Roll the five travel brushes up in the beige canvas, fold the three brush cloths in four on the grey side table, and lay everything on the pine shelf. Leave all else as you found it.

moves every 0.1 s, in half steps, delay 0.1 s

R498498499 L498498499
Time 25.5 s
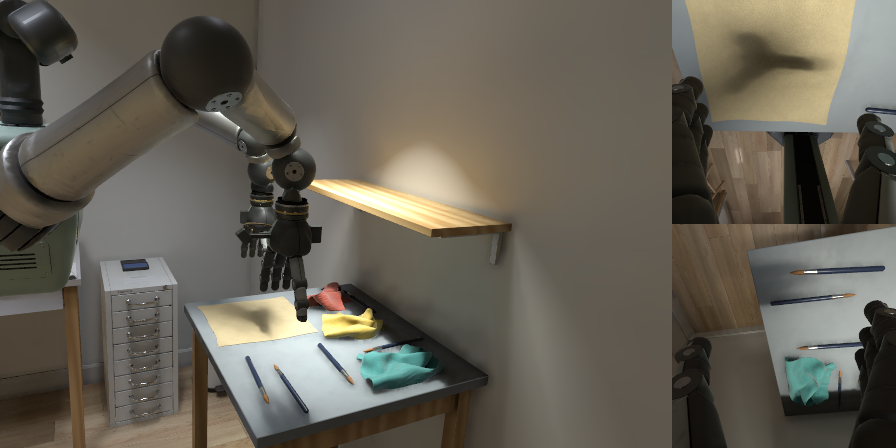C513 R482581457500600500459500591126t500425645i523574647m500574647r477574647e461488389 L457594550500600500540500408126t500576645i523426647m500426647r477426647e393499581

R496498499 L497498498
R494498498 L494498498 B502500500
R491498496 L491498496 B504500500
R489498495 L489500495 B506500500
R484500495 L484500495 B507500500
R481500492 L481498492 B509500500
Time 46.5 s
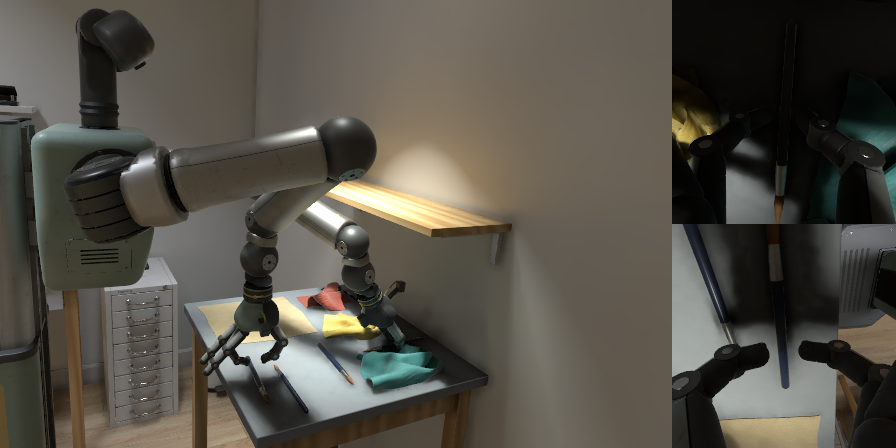C513 R466629481500600500408500461022t500479629i523603629m500519631r477603629e502511437 L546634527547583531549506413021t500520645i523397629m500481647r477399631e457542543

R500510500
R499510502
R499510502
R500510500 Lt500501500
R500510500
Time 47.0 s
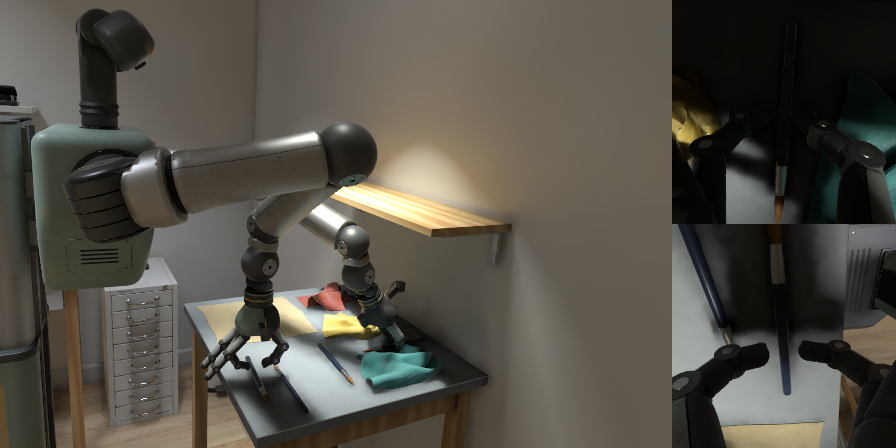C513 R466632482500600500408500461022t500479629i523603629m500519631r477603629e502513438 L546634527547583531549506413021t500520645i523397629m500481647r477399631e457542543

R500510500501502498500
R500510500e505522492
R499510502e508528488 Lt500501500
R499510502e507526490
R500508500e504518493
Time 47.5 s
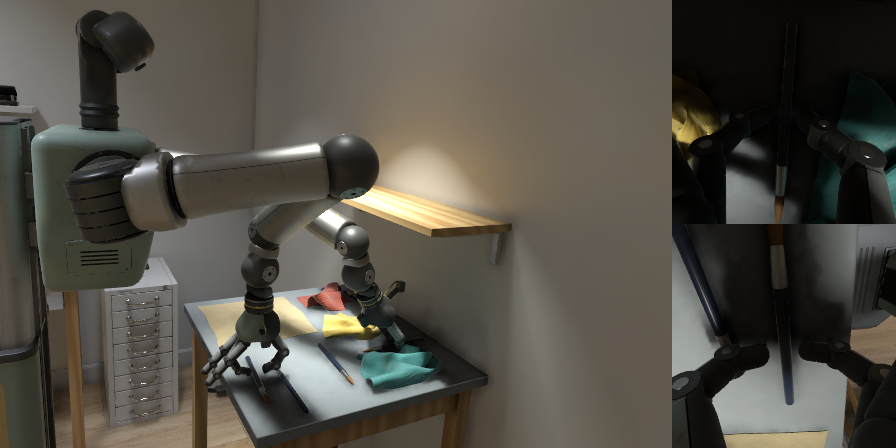C513 R467635482500600500407500462022t500479629i523603629m500519631r477603629e503518437 L546634527547583532549506413021t500520645i523397629m500481647r477399631e457542543

R498510499 Lt500501500
R497510501
R496510502
R497510501
R497510501
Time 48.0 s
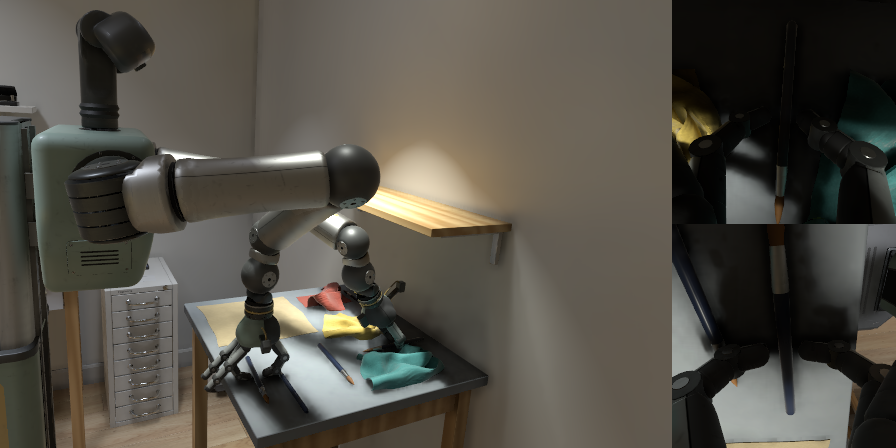C513 R467638482500600500407500462022t500479629i523603629m500519631r477603629e504522437 L546634527547583532549506413021t500520645i523397629m500481647r477399631e457542543

R497508501
R497498501 L497498501
Rt500500501
hold
Lt500499500
Lt500499500
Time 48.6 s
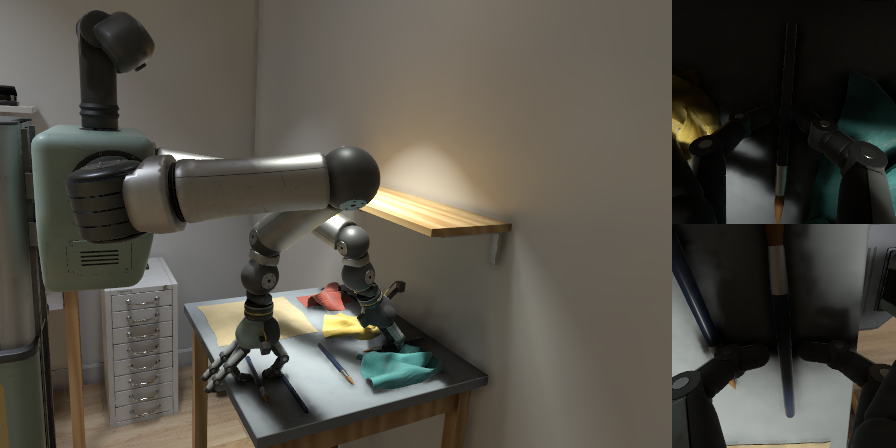C513 R467638482500600500407500462022t500479629i523603629m500519630r477603629e504523437 L546634527547583532549506413021t500520645i523397629m500481647r477399631e457542543

hold
Rt500503500m500497500
Rt500505500m500495500
hold
Rt500504500m500495500
Rt500503500m500495500
R499500502t500503500
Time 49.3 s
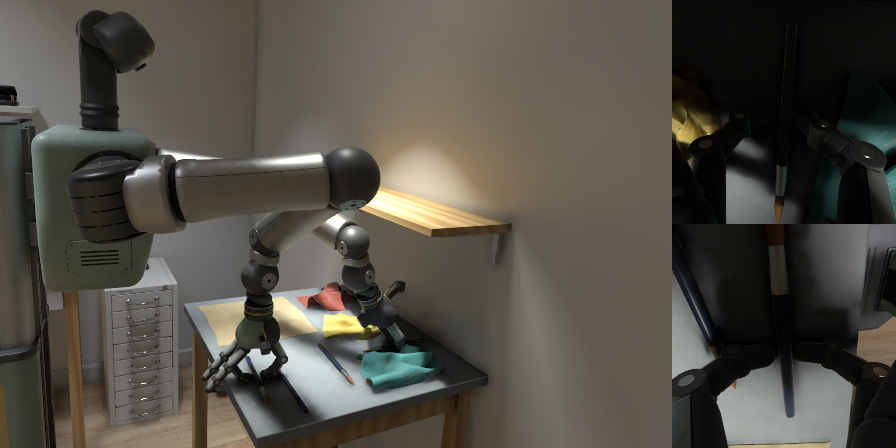C513 R467638482500600500407500462013t500484629i523603629m500514630r477603629e504523437 L546634527547583532549506413021t500520645i523397629m500481647r477399631e457542543

Rt500503500m500495500
Rt500503500m500500501
Rt500500499i500499501m500498499r500499501
R498502499t500501498i500496504m500495497r500496504 Lt500501500
Rt500502498i500494505r500494505
R497500501t500503499i500493506m500494498r500493506
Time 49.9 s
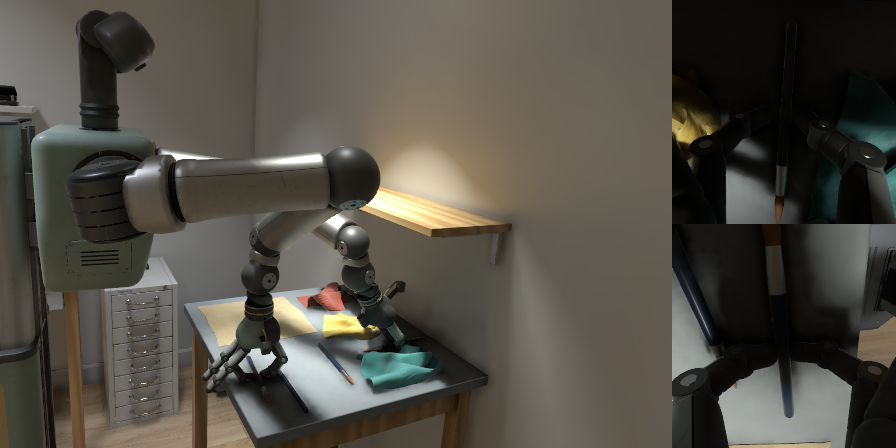C513 R467639482500600500407500462007t500486628i523602630m500511630r477602630e504523437 L546634527547583532549506413021t500520645i523397629m500481647r477399631e457542543

R497498501i500494505r500494505
R497500501i500494505r500494505
Rt500504499i500493505r500493505
hold
hold
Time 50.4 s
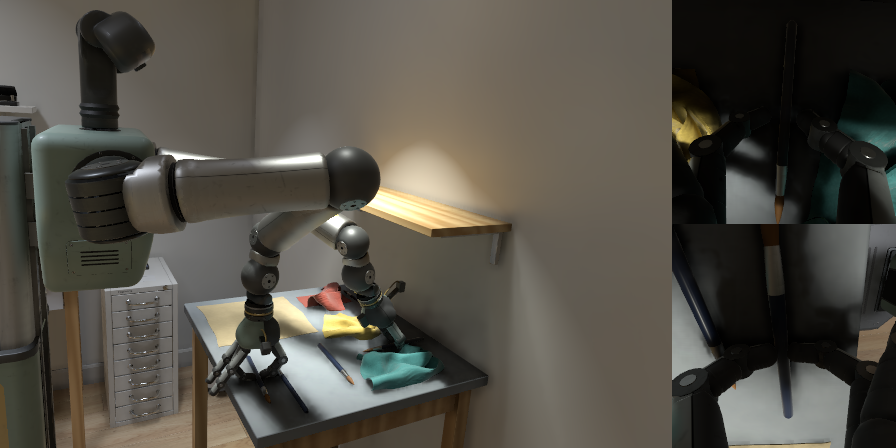C513 R467639482500600500407500462006t500486628i523593637m500510630r477593637e504523437 L546634527547583532549506413021t500520645i523397629m500481647r477399631e457542543

Ri500496502m500494498r500496502
R497500501
Ri500496503m500494497r500496503
Ri500495503r500495503
hold
Ri500500499r500500499
Ri500500499r500500499
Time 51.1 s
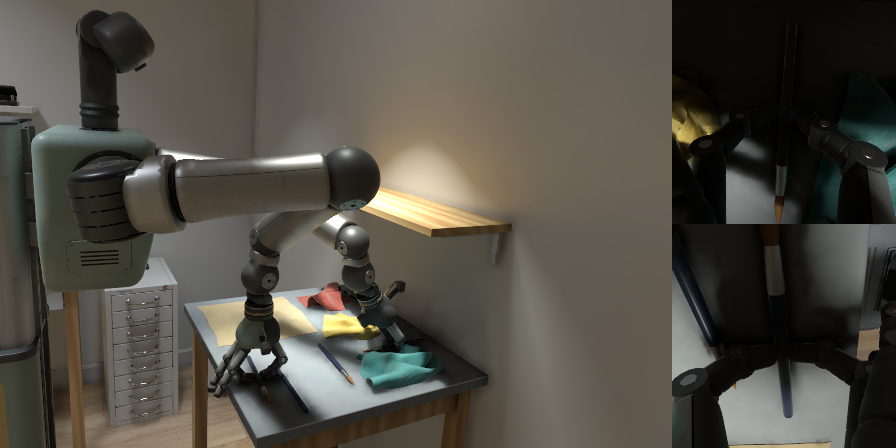C513 R467639482500600500407500462006t500486629i523583643m500509630r477583643e504523437 L546634527547583532549506413021t500520645i523397629m500481647r477399631e457542543

Ri500499500r500499500
R497496501i500495502r500495502
R497492501i500494503r500494503
R497486501
R499482502
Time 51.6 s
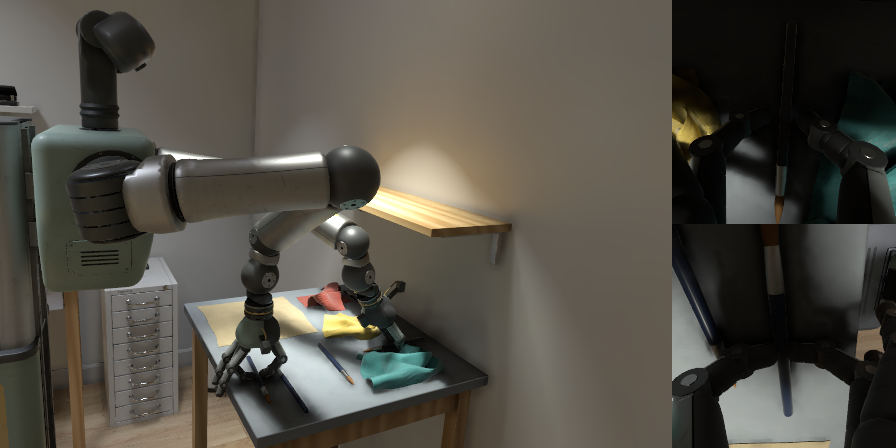C513 R467638482500600500407500462005t500487629i523580644m500509630r477580644e504522437 L546634527547583532549506413021t500520645i523397629m500481647r477399631e457542543

R499480502
R497480501
R497478501
R497478501
R498480499
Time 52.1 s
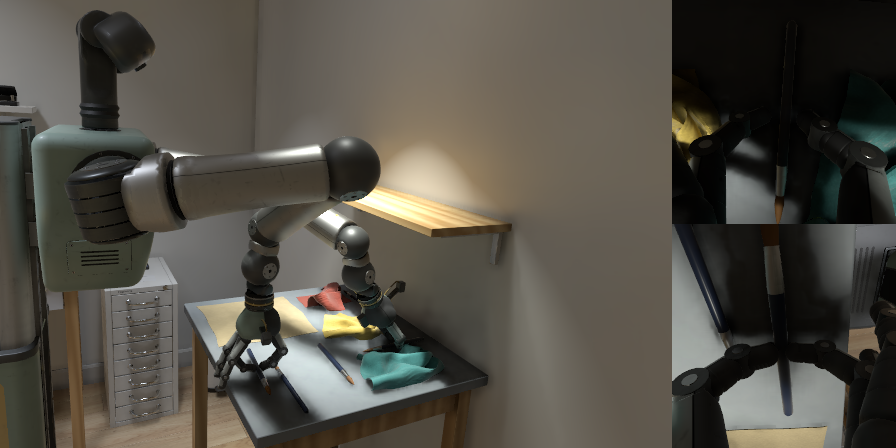C513 R467633482500600500407501462005t500487629i523577645m500509630r477577645e504518435 L546634527547583532549506413021t500520645i523397629m500481647r477399631e457542543

R500480500
R499480502
R496482502
R496484502
R497488501
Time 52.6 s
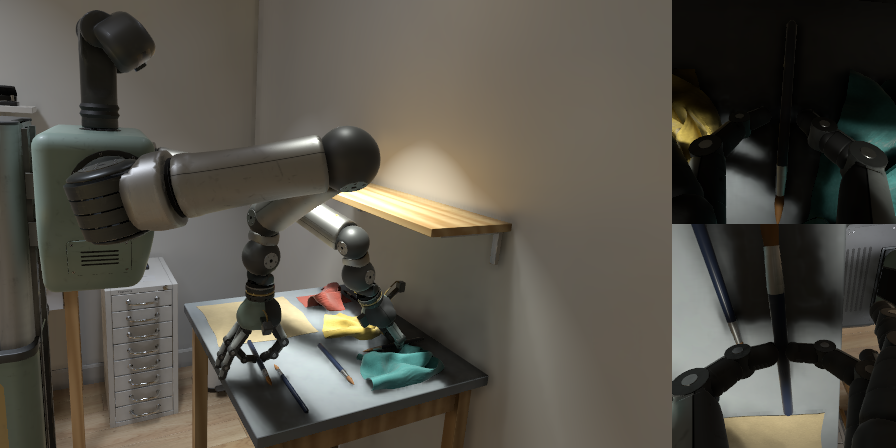C513 R467628482500600500407500462005t500487629i523577645m500509630r477577645e503515434 L546634527547583532549506413021t500520645i523397629m500481647r477399631e457542543

R498492499
hold
hold
hold
L496490499502500501500
L491480499502500504500
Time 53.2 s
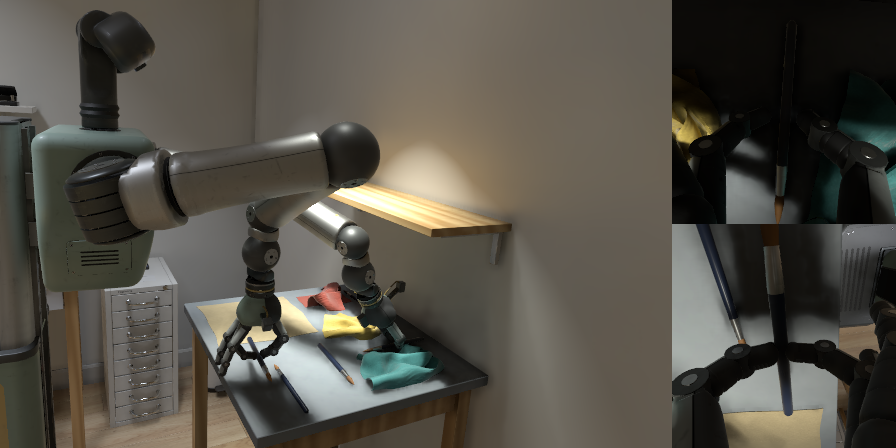C513 R467626481500600500407500462005t500487629i523577645m500509630r477577645e503513433 L546634527547583532549506413021t500520645i523397629m500481647r477399631e457542543

R497498501 L489472498503500507500
L488468497504500508500
L489468495503500507500
L488472497503498507500
L488480500503498507500
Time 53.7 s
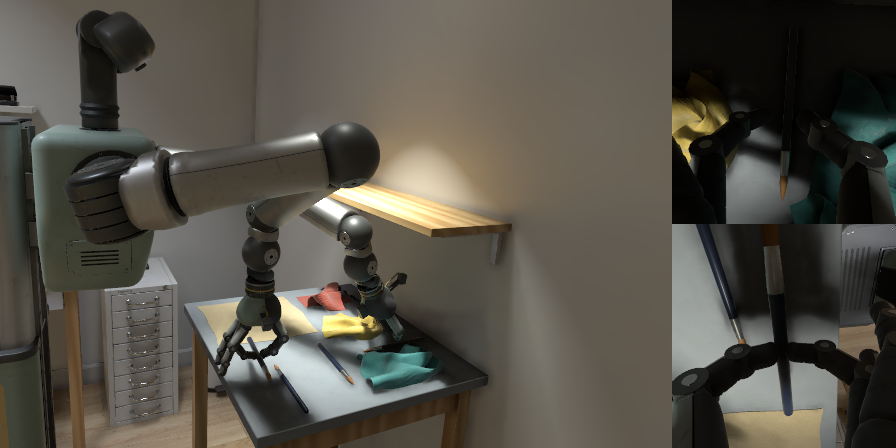C513 R467626481500600500407500462005t500487629i523577645m500509630r477577645e503513433 L544628527542584534548511413021t500520645i523397629m500481647r477399631e458538541

L493484500
L496490499
hold
hold
hold
Lt500503502m500497501
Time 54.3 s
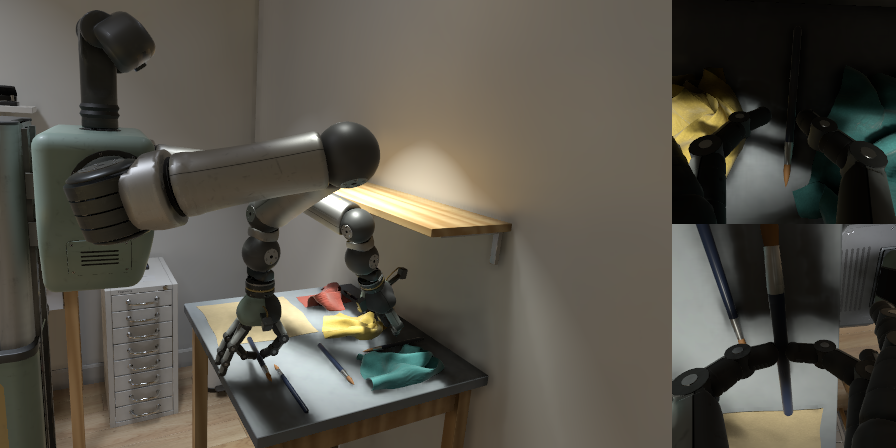C513 R467626481500600500407500462005t500487629i523577645m500509630r477577645e503513433 L543625526540585535549513414021t500520645i523397629m500481647r477399631e458536540

Lt500516505m500484504
Lt500536505m500465504
Lt500545501m500453500
Lt500542497m500459496
Lt500527495m500474495
Lt500516495
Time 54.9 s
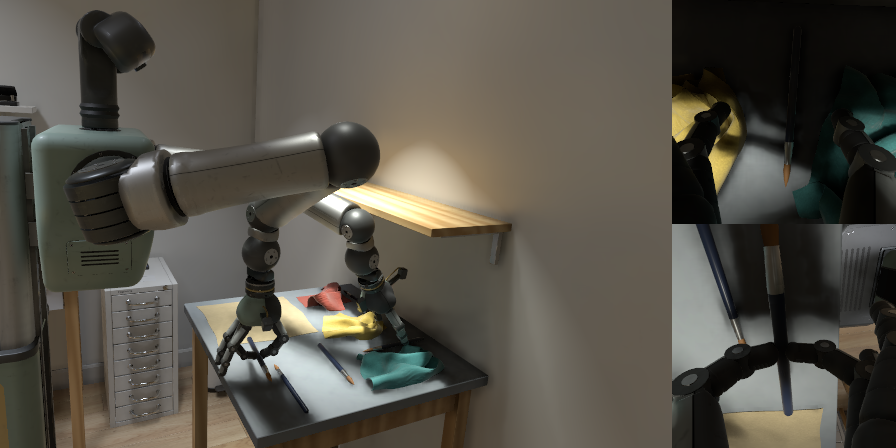C513 R467626481500600500407500462005t500487629i523577645m500509630r477577645e503513433 L542625526540585535549513414104t500559650i523397629m500438650r477399631e458536540

hold
Lt500505498
Lt500499499m500503500r500498498
L499498502t500495500m500507500
Lt500491500m500510500
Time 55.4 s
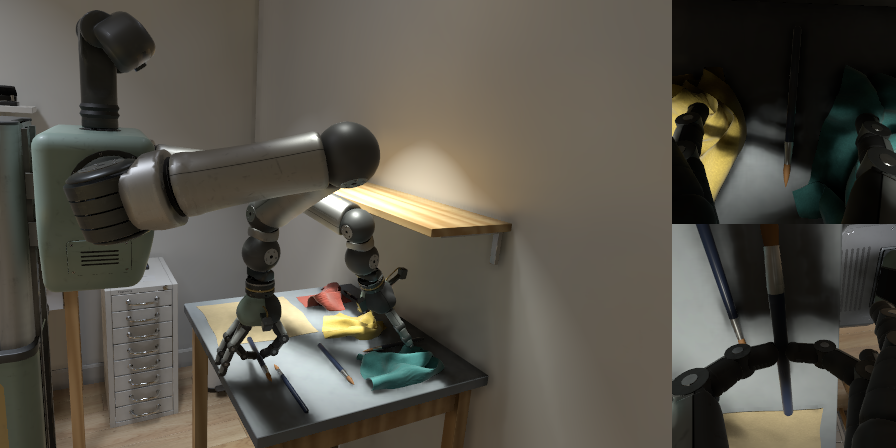C513 R467626481500600500407500462005t500487629i523577645m500509630r477577645e503513433 L542625526540585535549513414126t500574645i523397629m500427647r477399631e458536540

Lt500490499m500510499
Rt500504498m500495498 Lt500490499m500510499
Lt500492499m500510499
Lt500493500m500510500
Lt500494500m500511500
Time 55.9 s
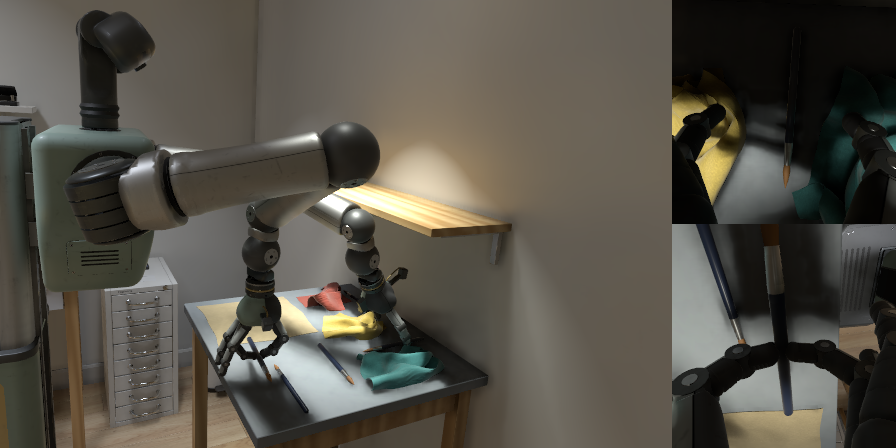C513 R467626481500600500407500462004t500487629i523577645m500509630r477577645e503513433 L543625526540585535549513414100t500561645i523397629m500443647r477400632e458536540

Lt500494500m500512499
Lt500493500m500512494
Lt500492500m500512490
Lt500491500m500511486
Lt500491497m500510489
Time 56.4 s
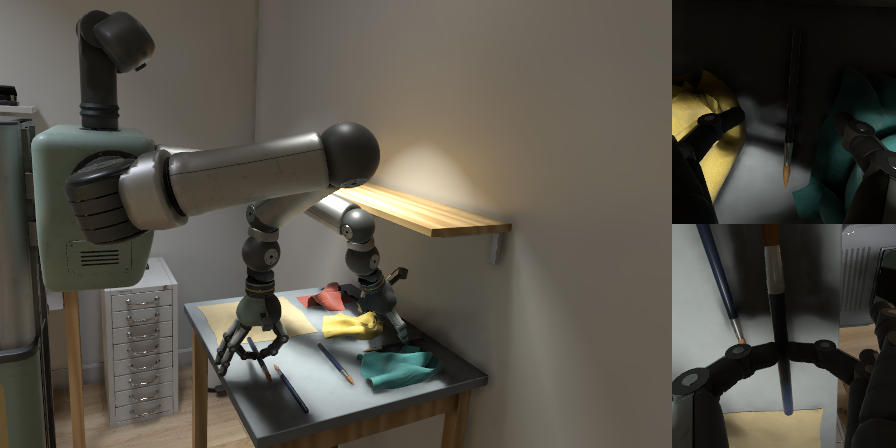C513 R467626481500600500407500462004t500487629i523577645m500509630r477577645e503513433 L543625526540585535549513414074t500553645i523397629m500461642r477400632e458536540

Lt500491494m500510493
Lt500491491m500510498
Lt500491488m500510499
Lt500490488m500505500
Lt500490492m500505500
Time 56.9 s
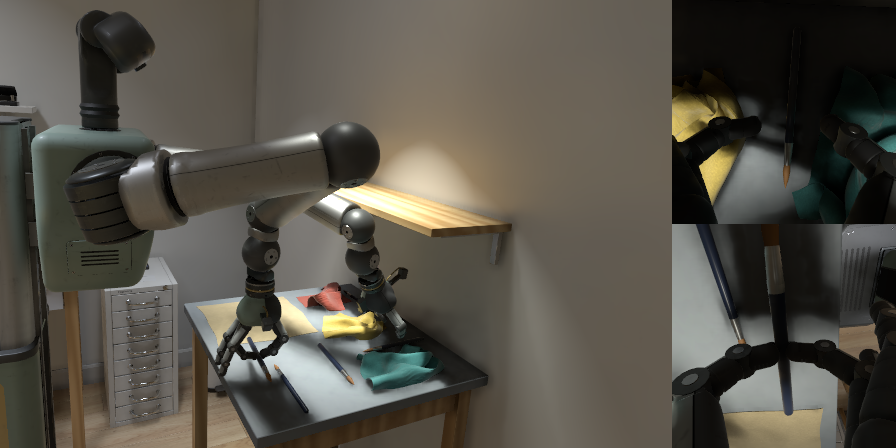C513 R467626481500600500407500462004t500487629i523577645m500509630r477577645e503513433 L543625526540585535549513414045t500539637i523397629m500476631r477400632e458536540

Lt500492496
Lt500493499
Lt500494500
Lt500493501
Lt500495500
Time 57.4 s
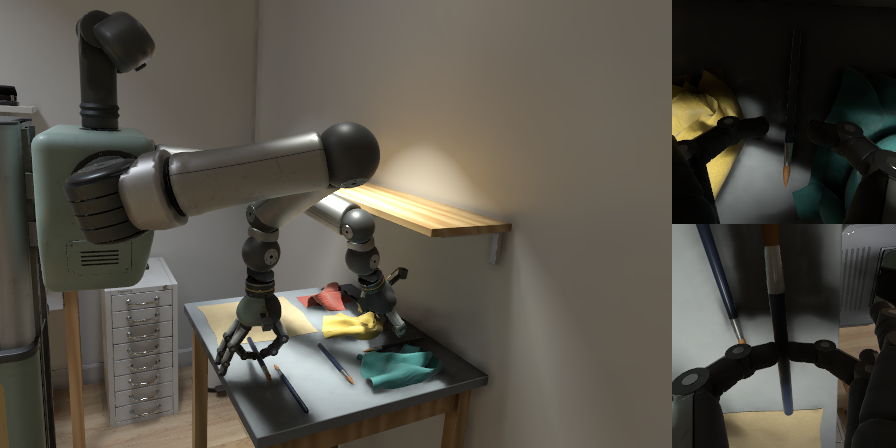C513 R467626481500600500407500462004t500487629i523577645m500509630r477577645e503513433 L543625526540585535549513414029t500527629i523397629m500481631r477400632e458536540

Lt500496500
Lt500500499i500501501m500503499r500498498
Lt500498498i500504503m500506497r500500499
Lt500498500i500501500m500499500r500497497
L496500502i500499499m500498501r500497498
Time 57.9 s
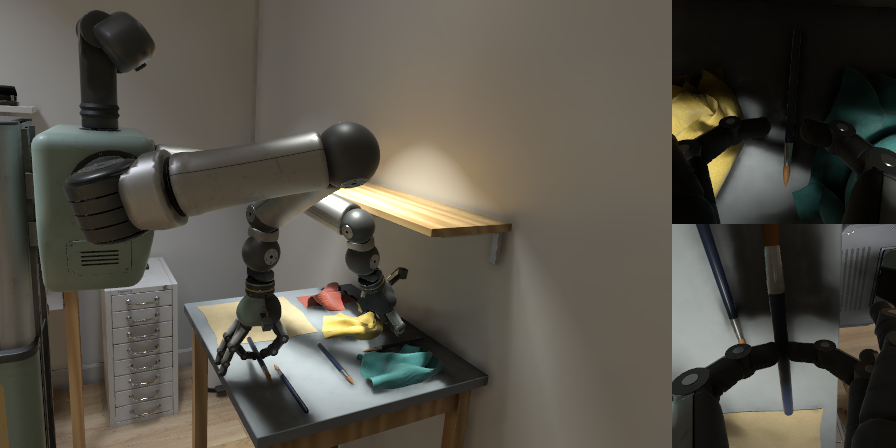C513 R467626481500600500407500462004t500487629i523577645m500509630r477577645e503513433 L543625526540585535549513414022t500522628i523398630m500483630r477401632e458536540

L499500502t500499501r500498498
L499500502r500496496
L499500502
hold
L499500502
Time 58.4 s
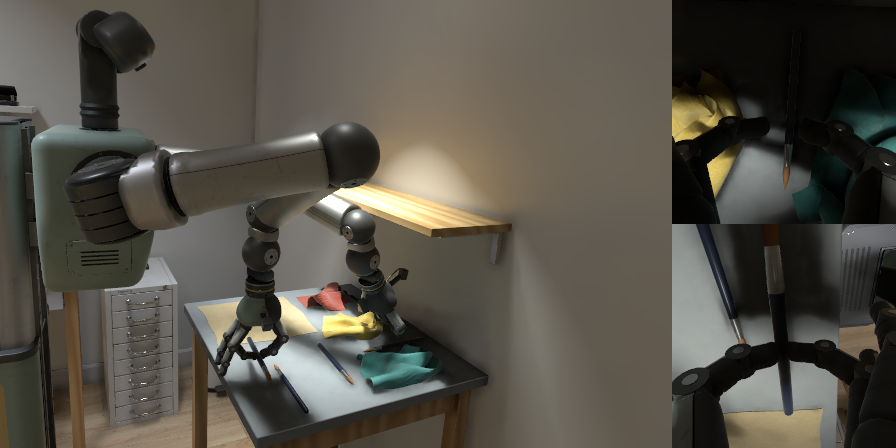C513 R467626481500600500407500462004t500487629i523577645m500509630r477577645e503513433 L543625527539585535549513414022t500521629i523397629m500481631r477399630e458537539

hold
Rm500494497 L499500502
L499500502
hold
L498500503
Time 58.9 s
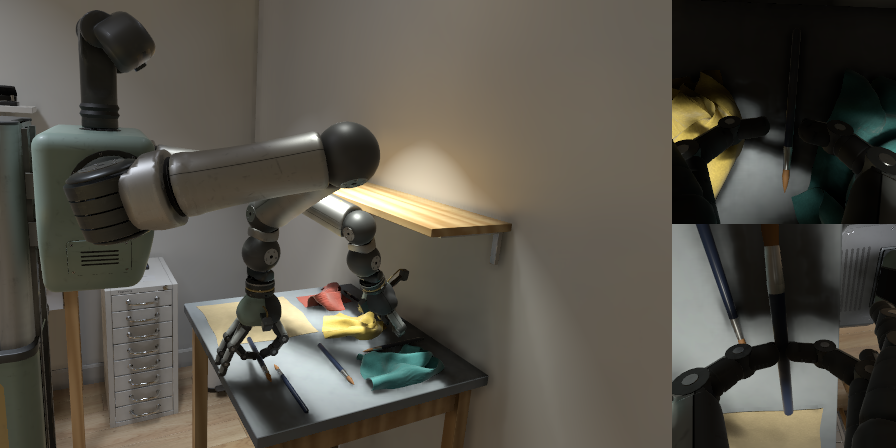C513 R467626481500600500407500462004t500487629i523577645m500509630r477577645e503513433 L544626527539585535549514414022t500521629i523397629m500481631r477397629e458537539

L498502503502500501500
hold
L497500501
L499500502
L499500502
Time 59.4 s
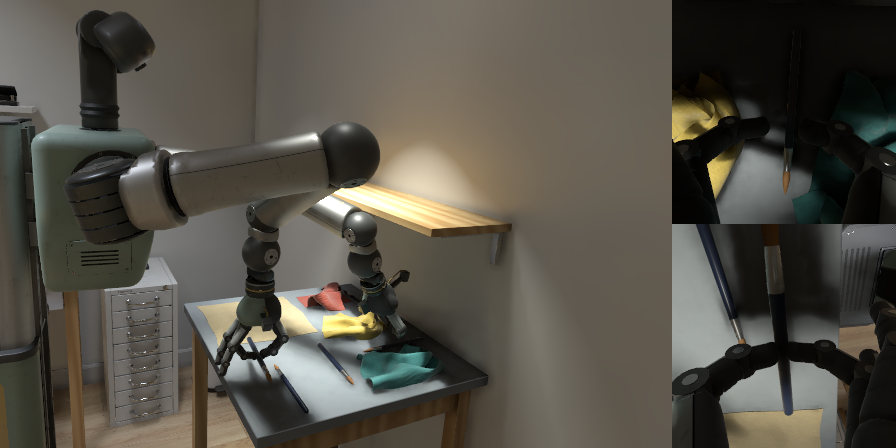C513 R467626481500600500407500462004t500487629i523577645m500509630r477577645e503513433 L544626527539585536548514414022t500521629i523397629m500481631r477397629e458538538

L499500502
L499500502
hold
L499500502
hold
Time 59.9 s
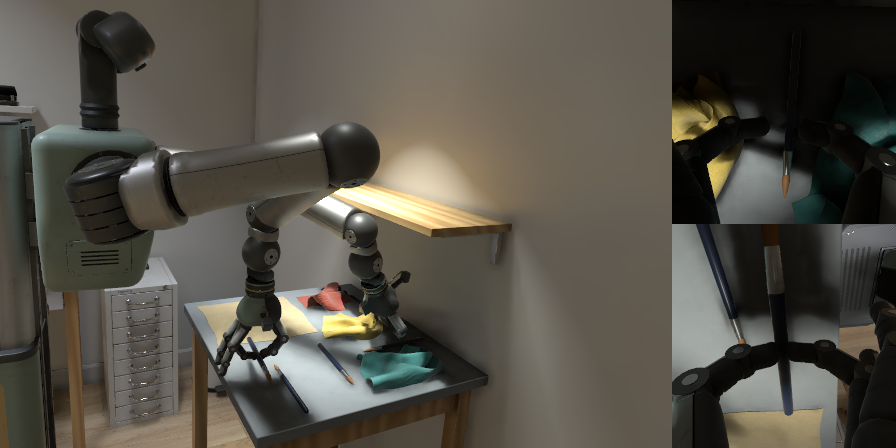C513 R467626481500600500407500462004t500487629i523577645m500509630r477577645e503513433 L544627527539585536548515414022t500521629i523397629m500481631r477397629e458538537

L499500502
hold
L497500501
L497500501
L499500502
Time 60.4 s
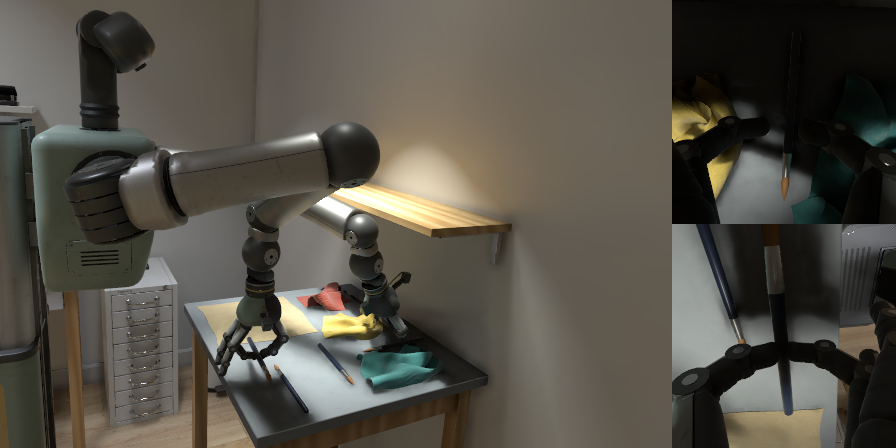C513 R467626481500600500407500462004t500487629i523577645m500509630r477577645e503513433 L545628527539585536548514414022t500521629i523397629m500481631r477397629e458539537

L499500502
L498500503
hold
L498498503
hold
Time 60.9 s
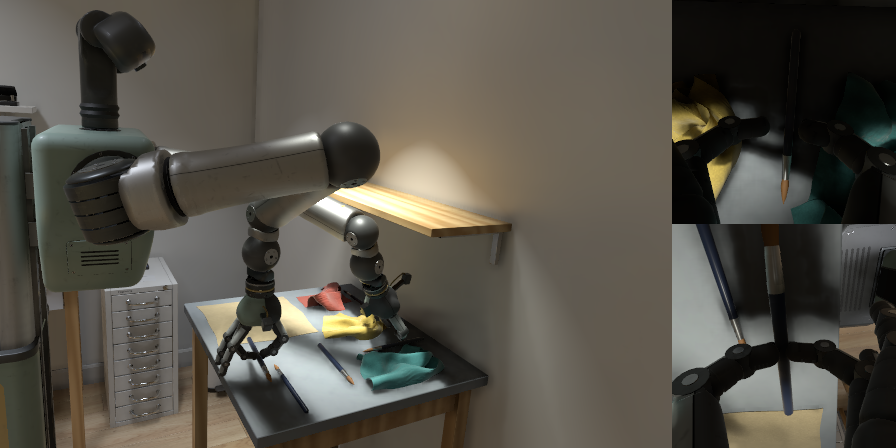C513 R467626481500600500407500462004t500487629i523577645m500509630r477577645e503513433 L545628528539585536548514414022t500521629i523397629m500481631r477397629e458539536

L497500501
hold
hold
hold
L491500499496500502500
L486504496493500503500
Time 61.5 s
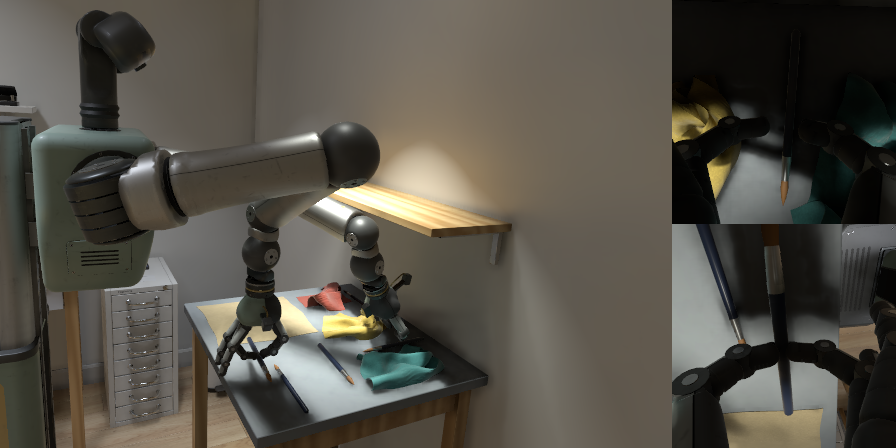C513 R467626481500600500407500462004t500487629i523577645m500509630r477577645e503513433 L545628528539585536548514414022t500521629i523397629m500481631r477397629e458540536

L481508492492500504500
L476510489491500506500
L475512491489500505500
L475512491489500505500
L478510490489500505500
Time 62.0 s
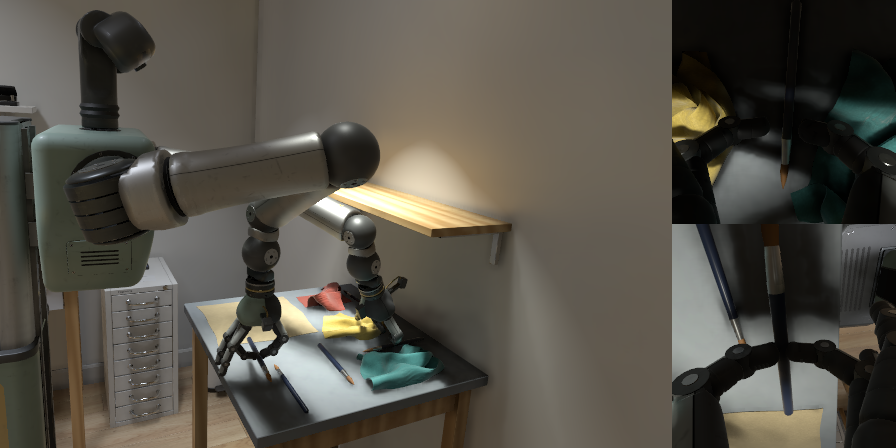C513 R467626481500600500407500462004t500487629i523577645m500509630r477577645e503513433 L541631525535588531548511413022t500521629i523397629m500481631r477397629e458540541

L481508492492500504500
L484506495493500503500
L488504497496500502500
L492502497
L494500498499500502500
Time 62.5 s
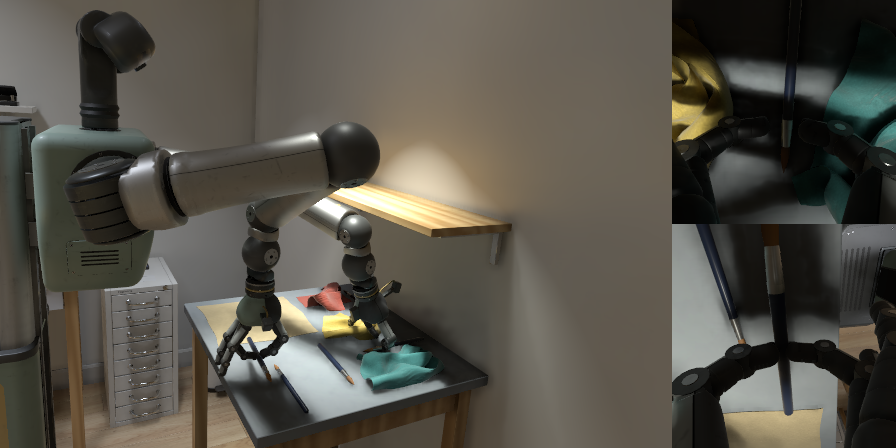C513 R467626481500600500407500462004t500487629i523577645m500509630r477577645e503513433 L537634523532592524548506412022t500521629i523397629m500481631r477397629e457540545

hold
hold
hold
L499500502
L499504502499500502500
L500506500
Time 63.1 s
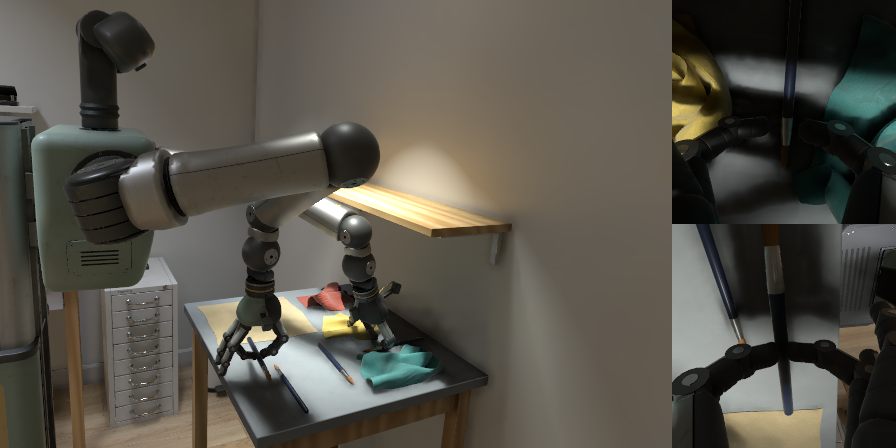C513 R467626481500600500407500462004t500487629i523577645m500509630r477577645e503513433 L537634523531592523548506412022t500521629i523397629m500481631r477397629e457540544

L502506501
L501504503499500502500
L499504502
Rm500493496 L499504502
L499506502499500502500
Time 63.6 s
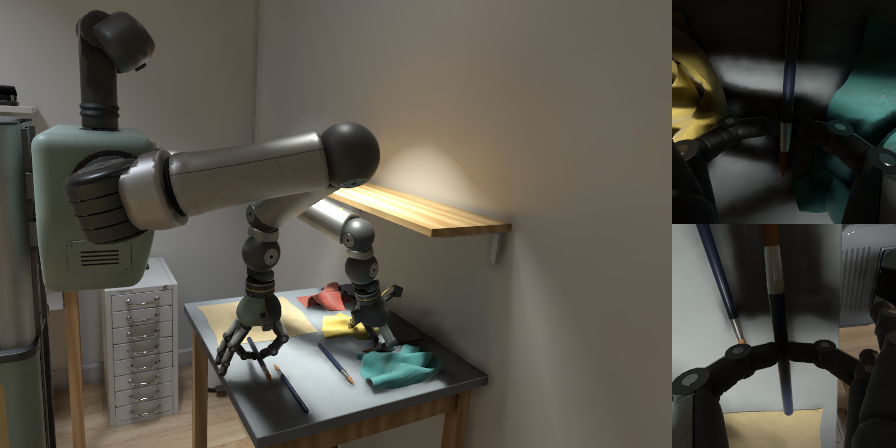C513 R467626481500600500407500462004t500487629i523577645m500509630r477577645e503513433 L537636523530593522548506412022t500521629i523397629m500481631r477397629e457542543

L497506501
L497506501
L497506501
L497506501
L494508501
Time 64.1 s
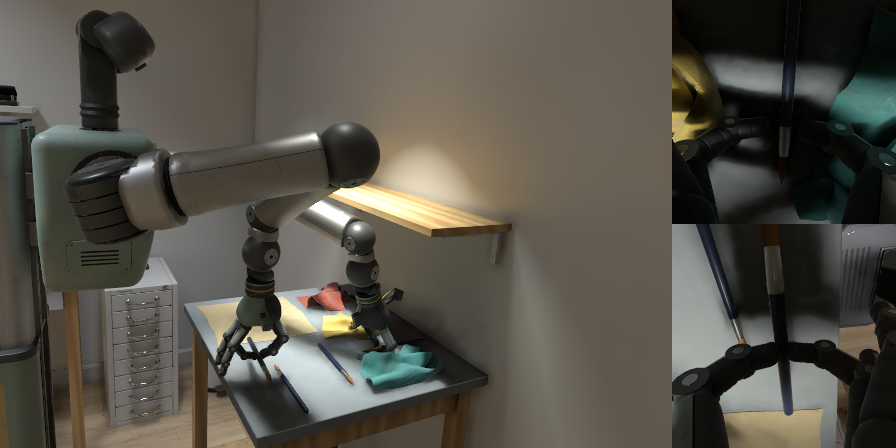C513 R467626481500600500407500462004t500487629i523577645m500509630r477577645e503513433 L538638523529593522548506412021t500520629i523397629m500481631r477397629e458544541

L497498501
L496496502
Lt500501501
L496498502
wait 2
Lt500499500m500502500
